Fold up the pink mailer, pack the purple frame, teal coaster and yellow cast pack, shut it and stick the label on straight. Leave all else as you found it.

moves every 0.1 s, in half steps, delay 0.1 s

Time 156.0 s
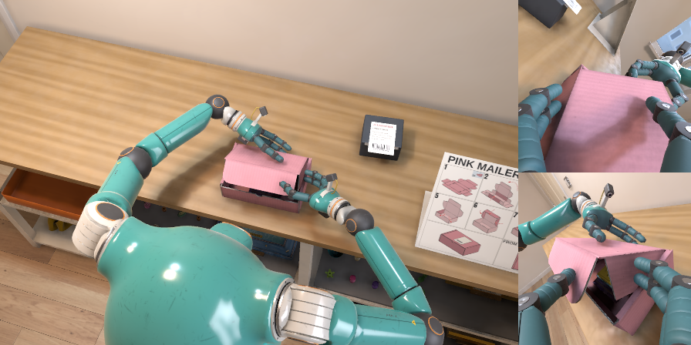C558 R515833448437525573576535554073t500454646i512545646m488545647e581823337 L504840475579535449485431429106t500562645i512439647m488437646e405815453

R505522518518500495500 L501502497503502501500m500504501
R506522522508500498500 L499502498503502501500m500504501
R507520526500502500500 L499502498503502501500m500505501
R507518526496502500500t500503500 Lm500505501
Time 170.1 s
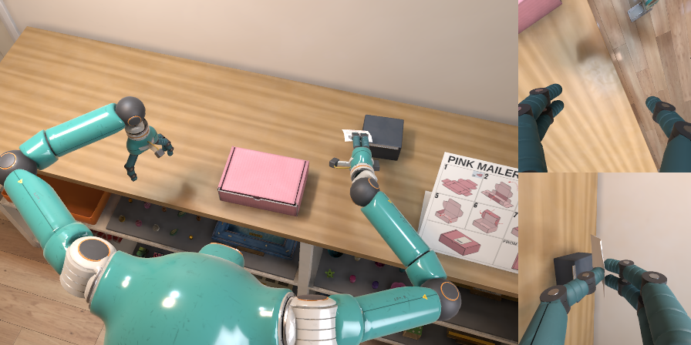C558 R558819471506538592503407538000t500492645i512507646m488506647e590804351 L412825459499600501430500428105t500562646i512439647m488439647e349771421

hold
hold
hold
hold
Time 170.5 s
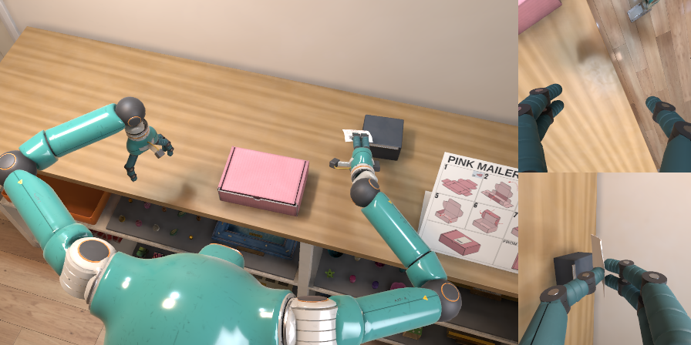C558 R558819471506538592502407538000t500492645i512507646m488506647e590804351 L412825458499600501430500428105t500562646i512439647m488439647e349772421

R453506490500504500500 Lt500493500i500506500m500506500
R407510482500508500500 L503500503500494500500t500488500i500512500m500511500
R391510478500510500500 L520500514497466497500i500512500m500511500
R393508477500510500500e447554551 L542498525494438496500t500493500i500512500m500511500
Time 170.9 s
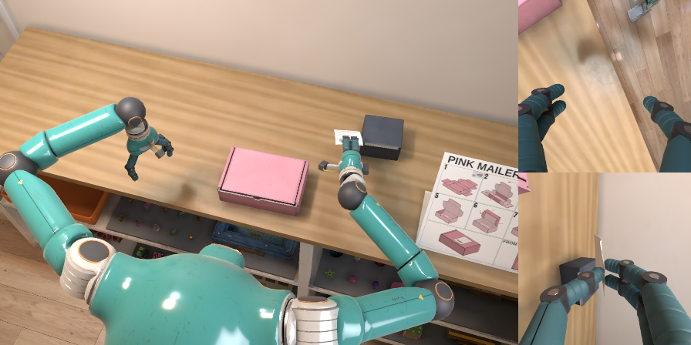C558 R545820468509538592504407538000t500492645i512507646m488506647e583814357 L413825459499600500434500424090t500554646i512447647m488446647e350772422

R395512478500510500500e442548555 L552498529494426496500t500496500i500512500m500511500
R393512479500508500500 L555498530494422496500t500496500i500512500m500511500
R393510479500508500500 L553498531494422496500t500494500i500512500m500511500
R393508479500510500500 L553496531494420496500t500492500i500512500m500512500
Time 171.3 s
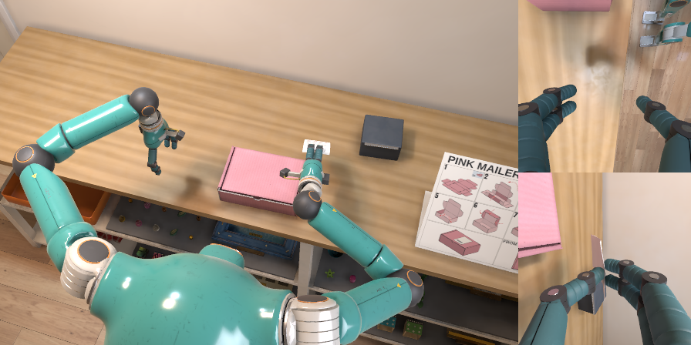C558 R522822463515538591507407537000t500492645i512507646m488506647e568825369 L424824465503600497485497401071t500548646i512461647m488459647e361775430

R393510479499510498500e409534554 L552498529494420496500t500491500i500512500m500512500
R398512479499508498500e411524547 L552498529496422495500t500491500i500505500m500511500
R420522481498506501500e429522527 L552498529496422495500t500489500i500505500m500506500
R449534483496504501500e452522508 L552498529494422496500t500488500i500503500m500504500
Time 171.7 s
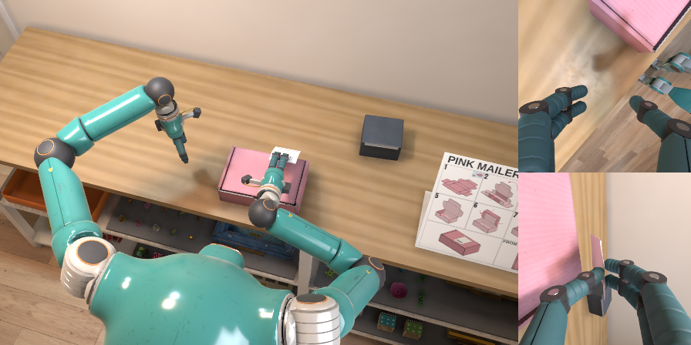C558 R499825458521538590509407537000t500492645i512507646m488506647e549831378 L436824472508600496544493411049t500538646i512472647m488472647e371777435

R475540484493502503500e474518495 L554498529494422496500t500497499i500504499m500504499
R490540485489500504500e491514488 L556498528496426495500t500489497i500511497m500510497
R495536482484500504500 L566502522497434497500t500497499i500502499m500502499
R495534482482500505500 L579508510498446501500t500489498i500505499m500506499
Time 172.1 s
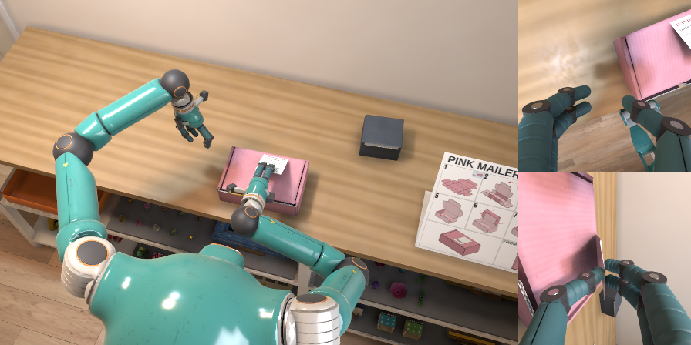C558 R494834454522545587511410543000t500492645i512507646m488506647e546835376 L448824479512599498586489449031t500527644i512479645m488479645e383778439

R496528484482500505500 L583514498500470504500t500501501i500495501m500495501
R497526486482500505500 L584520485500490506500i500496501m500496501
R497514493488500502500 L583520481500500506500e578498507
L582520479500504506500i500498501
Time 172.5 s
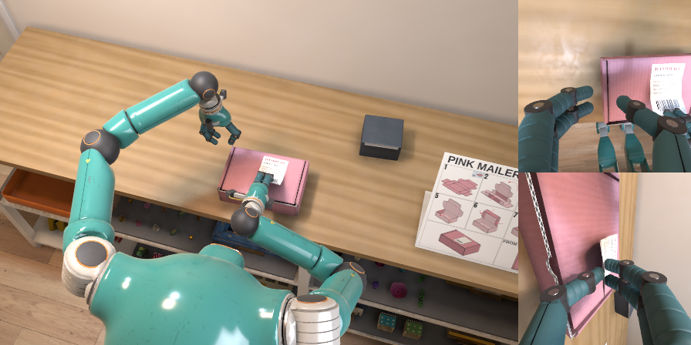C558 R493840451521556580514417554000t500492645i512507646m488506647e544836375 L467827477508600499594492467032t500525645i512476646m488476646e400778441

L582520479501506508500
L582522479499506509500
L582520479500504506500
L576520481500504506500
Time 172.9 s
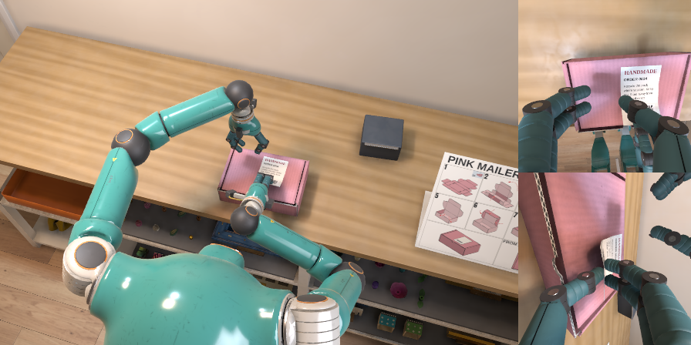C558 R493840451521557580514418555000t500492645i512507646m488506647e544836375 L485832473502600498593497463034t500526645i512475647m488475646e420779439

L547512488
L516504496
R500500500 L500500500502500499500
L498500501
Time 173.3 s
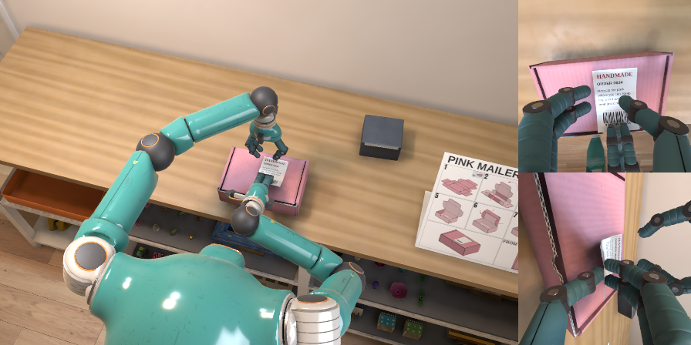C558 R493840451521557580514418555000t500492645i512507646m488506647e544836375 L493834471500600499593500462034t500526645i512475647m488475646e428779437

L500504500
L512518498
L521534494
L525542493498500501500
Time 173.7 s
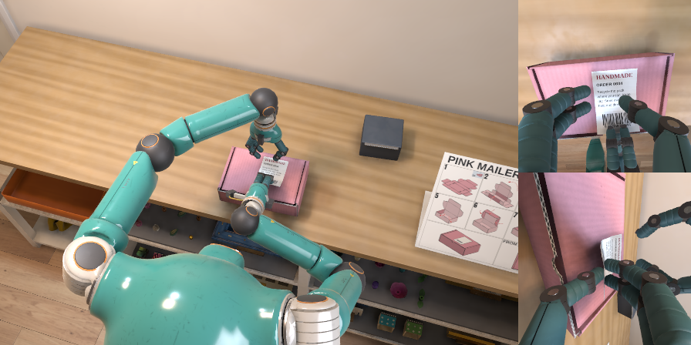C558 R493840451521557580514418555000t500492645i512507646m488506647e544836375 L495837471500600499592500462034t500526645i512475647m488475646e430781436

L523540493
L513530495
L504522499
L500518500
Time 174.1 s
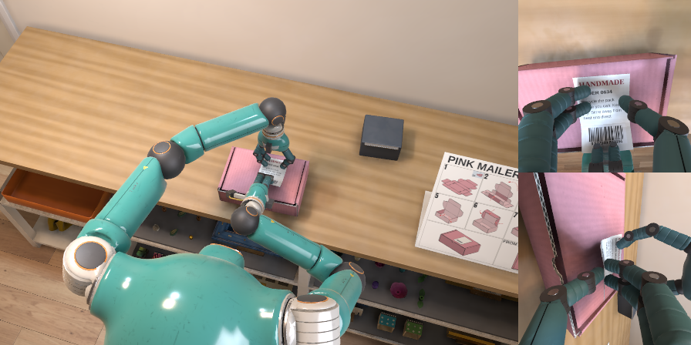C558 R493840451521557580514418555000t500492645i512507646m488506647e544836375 L499844469500600498593500462034t500526645i512475647m488475646e434784434

L500516500
L500514500
L500514500m500499501
Lm500498501
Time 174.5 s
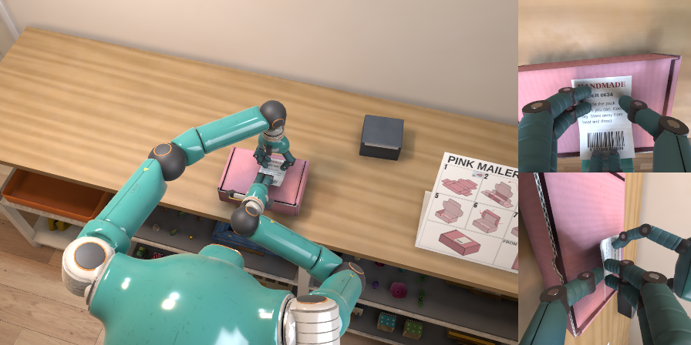C558 R493840451521557580514418555000t500492645i512507646m488506647e544836375 L499845470499600499593500462033t500526645i512476646m488476646e435784433

hold
Rt500502499m500499500 Li500498502
Rt500501500i500499500 Lm500497502
Rt500499500i500501500m500501500 Lt500500501
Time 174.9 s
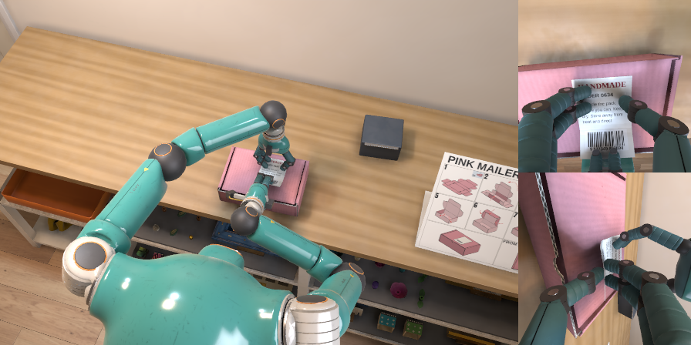C558 R493840451521557580514418555000t500492645i512507646m488507647e544836375 L499845469499600499593501462034t500526645i512476646m488476646e435784433

Rt500498500i500502500m500502500
Rt500496500i500504500m500504500 Li500498502m500497502
Rt500495500i500505500m500505500
Rt500493500i500507501m500508500 Li500498502
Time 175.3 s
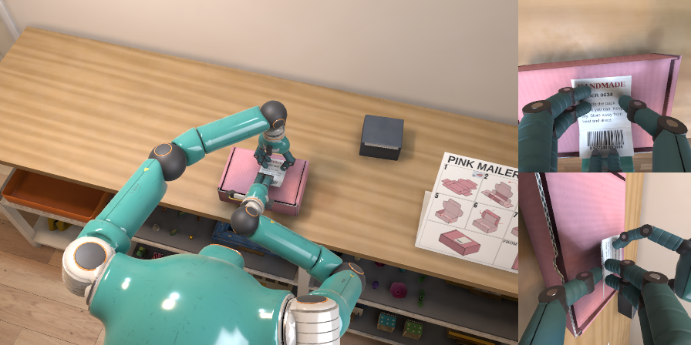C558 R493840451521557580514418555004t500488646i512509646m488509647e544836375 L499845469499600499593501462034t500526646i512475646m488476646e435784433

Rt500493499 Lm500497501
Ri500504500 Lt500500499m500496501
Rt500497499i500502500
hold
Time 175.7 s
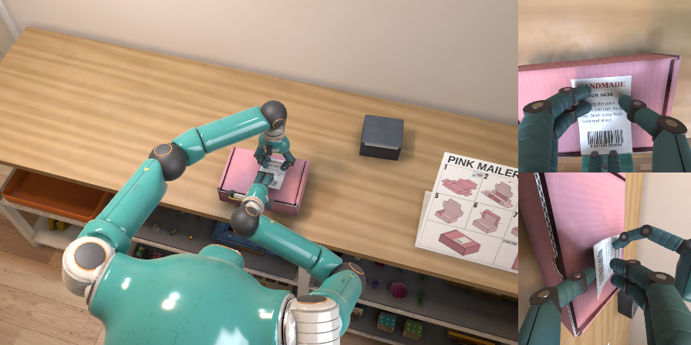C558 R493840451521556580514417555018t500480645i512515647m488516647e544836375 L499845469499600499593501462034t500526645i512475646m488476647e435784433

hold
Rt500501500
Rt500502500 Lm500496501
Rt500503500 Li500497502
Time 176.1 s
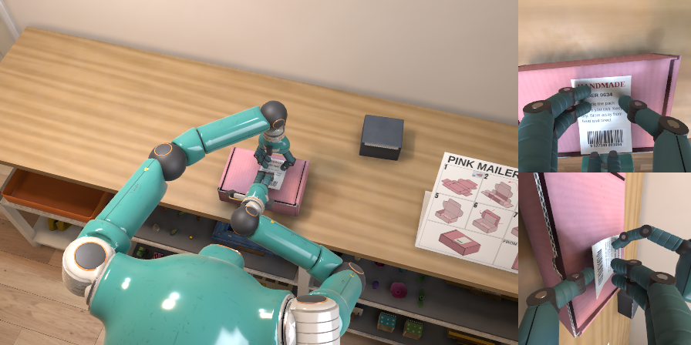C558 R493840451521556580514417555019t500480645i512516647m488516647e544836375 L499845469499600499593501462034t500526645i512475646m488475647e435784433

hold
Rt500502500 Lm500495501
Rt500502500
hold
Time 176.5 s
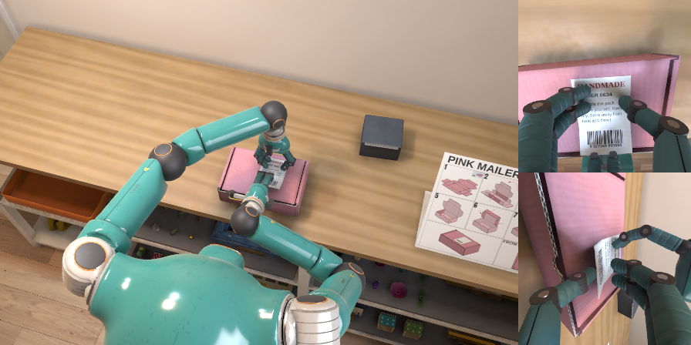C558 R493840451521556580514417555016t500482645i512516647m488516647e544836375 L499845469499600500593501462034t500526645i512475647m488475647e435784433

hold
R501500504
Lm500497501
hold
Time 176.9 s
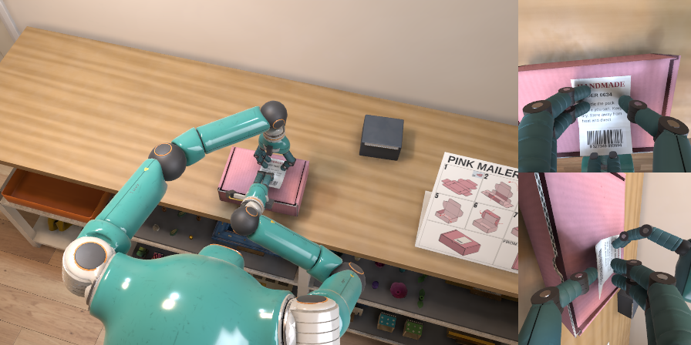C558 R493840451521556580514417555015t500483645i512516647m488516647e544836375 L499845469499600500593501462035t500526645i512475647m488474647e435784433

hold
R500496500491500504500 Lm500498501
R499490498482500505500
R498488494482500505500t500499500
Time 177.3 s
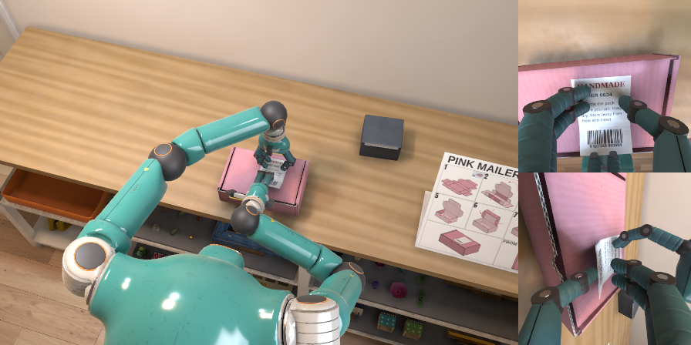C558 R493839451520560577515420558016t500483646i512516647m488516647e543835377 L499845469499600500593501462035t500526645i512475647m488474647e435784433

R496492491484500504500 Lm500499501
R495492482t500500499
R496494484496500501500t500501500
R497500486e503498501
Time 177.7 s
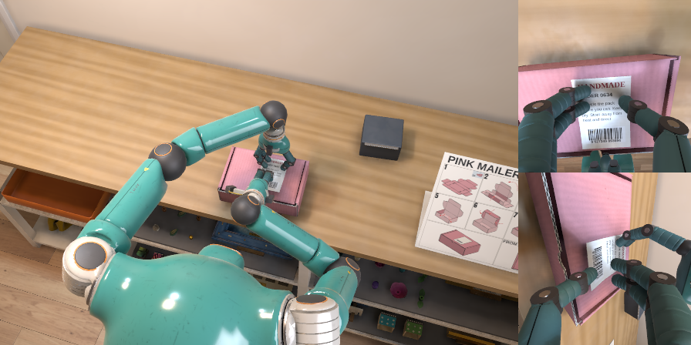C558 R492837447518567572517426565016t500482645i512516647m488516647e541835378 L499845469499600500593501462035t500526645i512475647m488473647e435784433

R497500486
R497498486 Lm500500501
R498500488 Lm500501500
R497500493
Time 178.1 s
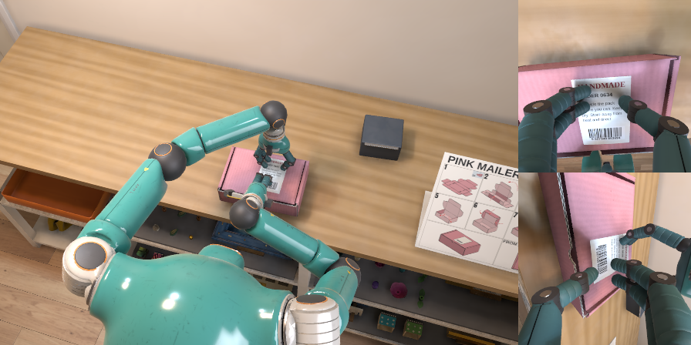C558 R492837445518568571517426565015t500483646i512516647m488516647e541835378 L499845469499600500592501462035t500526645i512475647m488474647e435784433

R499500498
Li500496502
hold
R502500499 Lm500501500
R505488481497498508500
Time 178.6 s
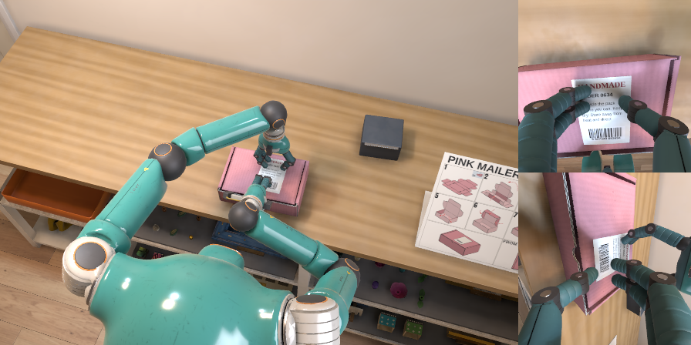C558 R491837444518568571517426565015t500483646i512516647m488516647e541835378 L499845470499600500592501462034t500526645i512475647m488474647e435784433

R514476465494496517500
R543476477486492535500 Lm500502500
R575480499478486554500 L500514500i500495501
R593480507476484561500 L500502494
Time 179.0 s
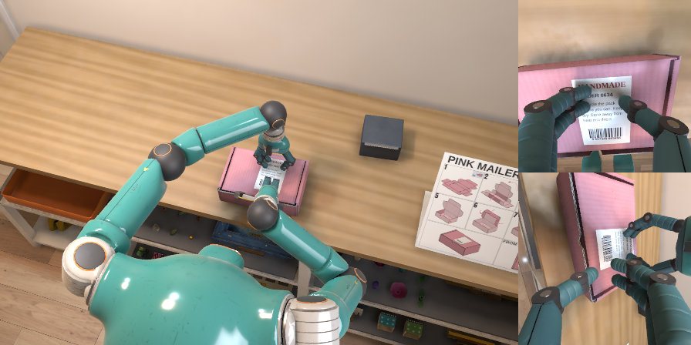C558 R500832439495577564530440574015t500483646i512516647m488516647e548838370 L499845470499600500592501462034t500526645i512476647m488474647e435784433

R602480504475484559500 L496486484m500502499e482490509
R606480498476486550500e572478458 L492484469
R608478491476488539500e598450460 L492492458i500501500m500499500
R608482486477488535500e602436459 L493514466i500503499
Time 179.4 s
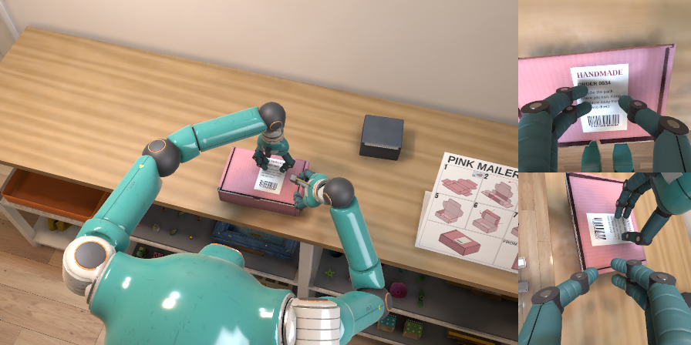C558 R522827438459578547538468587015t500483646i512516647m488516647e564834359 L498843463500600499592500462035t500526645i512471648m488476646e429784436

R606482487478488532500e576446469 L497522486
R574488491484492521500e537470486 L499522496i500503499
hold
R500502500 L499496498
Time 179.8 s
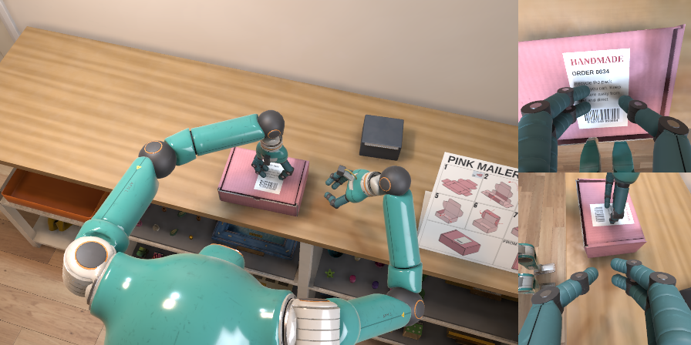C558 R537824436444575536537484592015t500483646i512516647m488516647e575826355 L497845462500600499593500462035t500526645i512474646m488475647e428785436

R498502501500500500500 L500480494
L497478480
L489490461
L489506459
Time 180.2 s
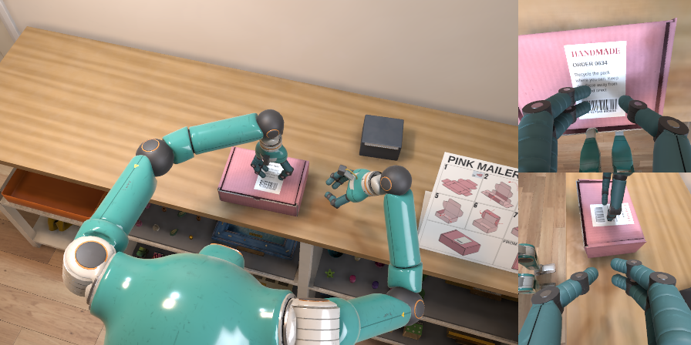C558 R537824436444575536537484592015t500483646i512516647m488516647e575826355 L496842457500600499592500462034t500526645i512475646m488475647e425785437

L492512469
L495518482
L500522494
L500516500
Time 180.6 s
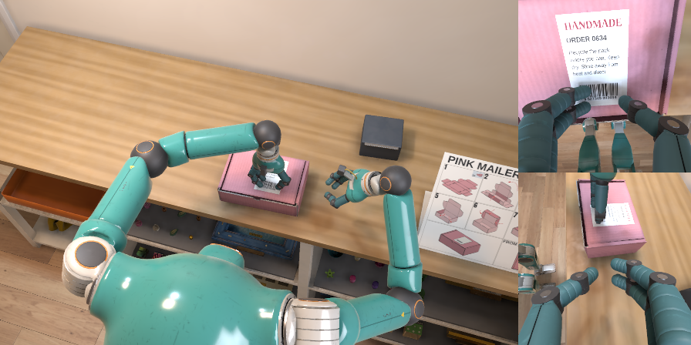C558 R537824436444575536537484592015t500483646i512516647m488516647e575826355 L495846452500600499593500462034t500526645i512475646m488475647e423787437

L500504500
L499488503
R500502500 L498468505i500499501
L489448517
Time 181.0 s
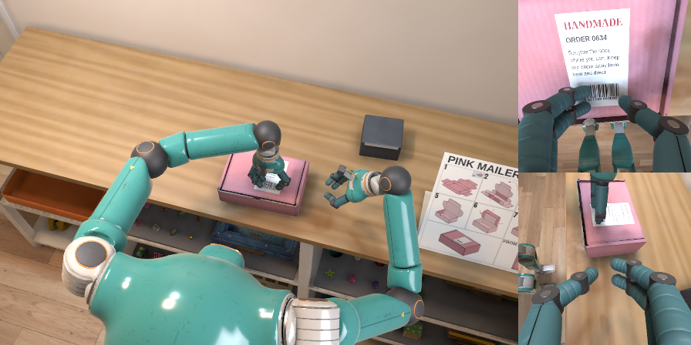C558 R537824436444575536537484592015t500483646i512516647m488516647e575826355 L495842453500600499593500462034t500526645i512475646m488475647e423786437

L481438529e486460509
L478434536e486456509
L478436536e490460506
L484456525
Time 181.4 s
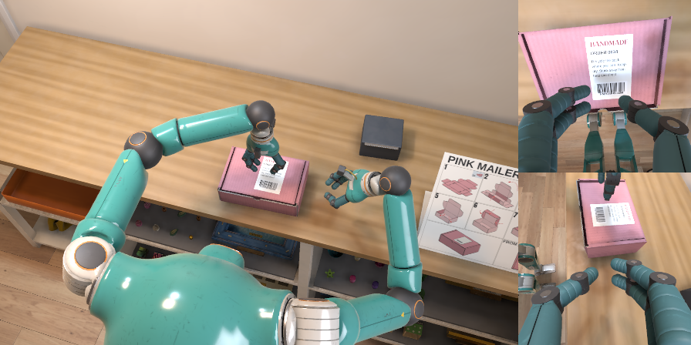C558 R537824436444575536537484592015t500483646i512516647m488516647e575826355 L490828460500600499593500462034t500526645i512474647m488475647e420777439

hold
hold
L500502500
L500500500
hold
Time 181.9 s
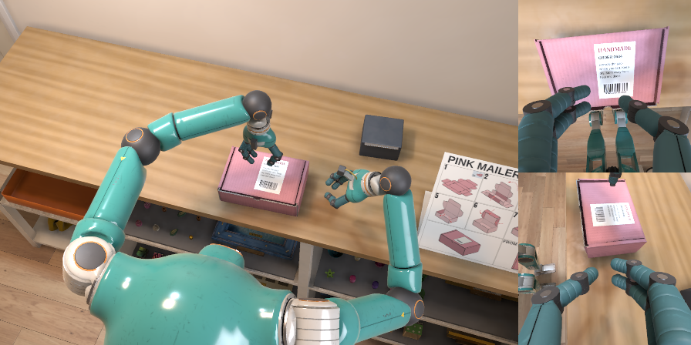C558 R537824436444575536537484592015t500483646i512516647m488516647e575826355 L489826461500600499592500462034t500526645i512474647m488475647e420776439

hold
R499500498
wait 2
R523500482492478473500t500498500i500502500m500502500e549436500 L457500499500530500500t500503501i500498500m500497500
R547498465486458446500t500489500i500511500m500510500e587372503 L413500497502562499500t500511501i500489500m500489500
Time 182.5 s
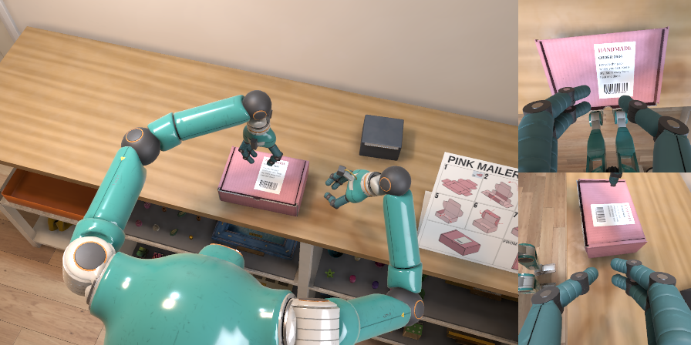C558 R537825435445576534534484593015t500483646i512516647m488516647e579821355 L489826461500600499591500459035t500526645i512474647m488475647e416776440

R555496460483452438500t500481500i500519500m500518500e579350506 L396498497502572499500t500519501i500481500m500481500
R553500458481450439500t500475500i500525500m500525500e555360509 L397500494501572502500t500519500i500481500m500481500
R557498459483450438500t500477500i500523500m500524500e536370510 L400498496501574502500
R551500461484454442500e520392507 L400500496501574502500
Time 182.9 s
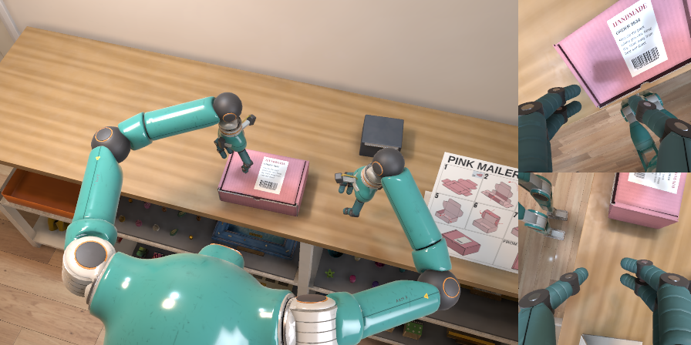C558 R550825425480598508491490599056t500462646i512536647m488536647e592790357 L466826460499600500557501418071t500545646i512457647m488457647e393776441

R531500475489472466500m500508499e507438506 L400498496499572503500
R512500491496492489500 L400498497498572501500
R502502499 L400500497500574500500
R500500500500500500500i500501500 L400498496501574502500
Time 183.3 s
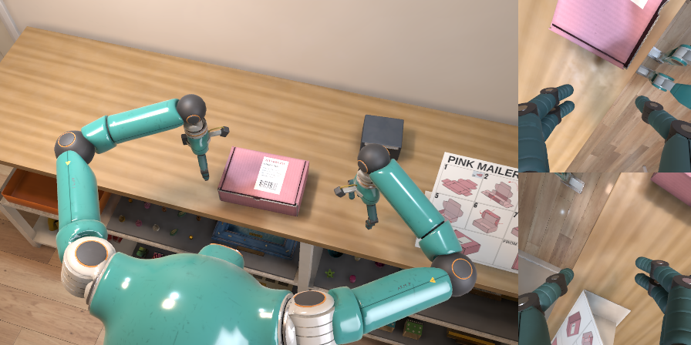C558 R557825421501600500473500596078t500452646i512547647m488547647e593782357 L444825459499600500504500400078t500548646i512453647m488453647e372775435

L398498496501572502500m500499500
L399498498501572502500
R498502501 L400498497501572502500
L407500497501568502500
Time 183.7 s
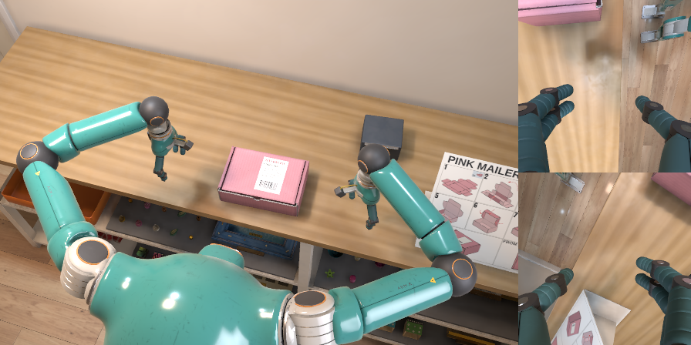C558 R557825421501600501473500596079t500451646i512547647m488547647e593782357 L421825458499600501451500413078t500548646i512453647m488453647e353772424

L442500499501542502500
L482500498500514500500
hold
hold
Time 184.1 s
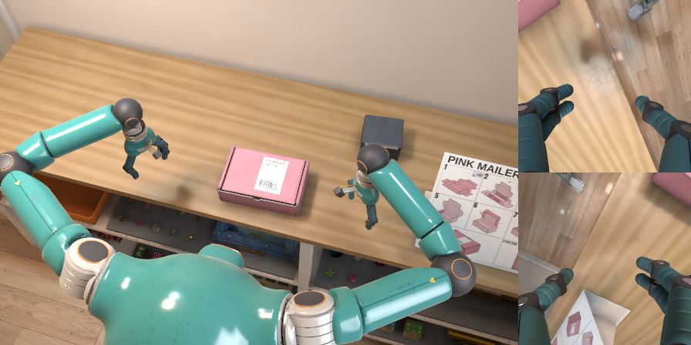C558 R556825421501600500473500596079t500451646i512547647m488547647e593782358 L411825458499600501430500428078t500548646i512453647m488453647e347770420

hold
hold
hold
hold
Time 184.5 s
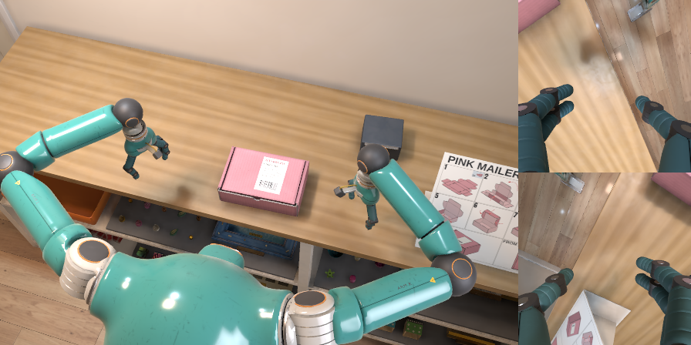C558 R556825421501600500473500596079t500451646i512547647m488547647e593782358 L411825458499600501430500428078t500548646i512453647m488453647e347770420

hold
hold
hold
hold
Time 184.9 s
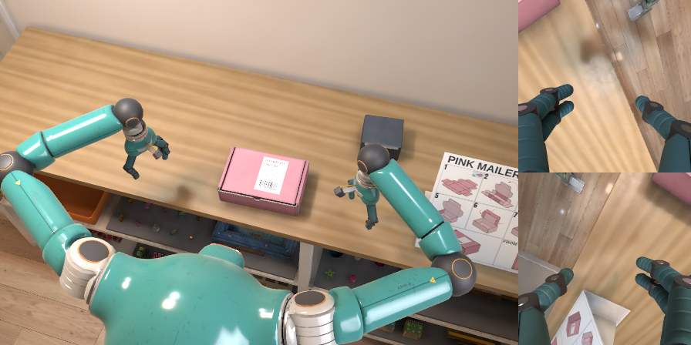C558 R556825421501600500473500596079t500451646i512547647m488547647e593782358 L411825458499600501430500428078t500548646i512453647m488453647e347770420

done
